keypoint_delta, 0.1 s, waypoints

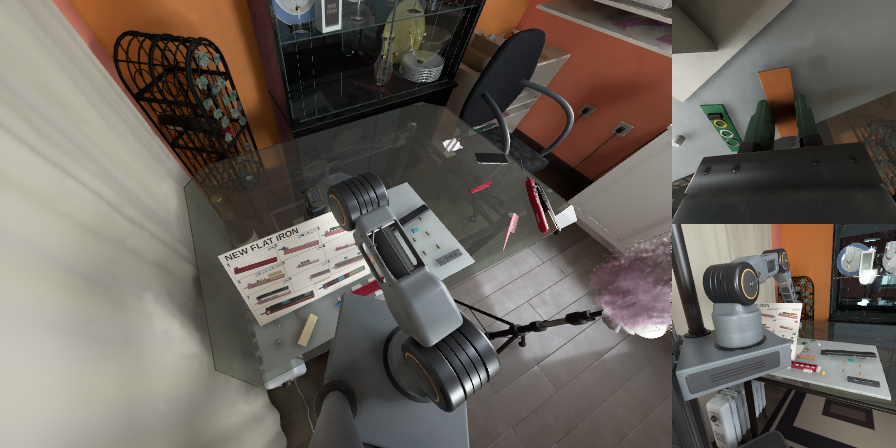R -71 793 487, 0 100 0, -100 0 -3, 27. Base. Head 12 58. Camera 828, 0 85 53, 100 0 0

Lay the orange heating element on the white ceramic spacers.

R544458525494500509505500494 B500500500 E499500
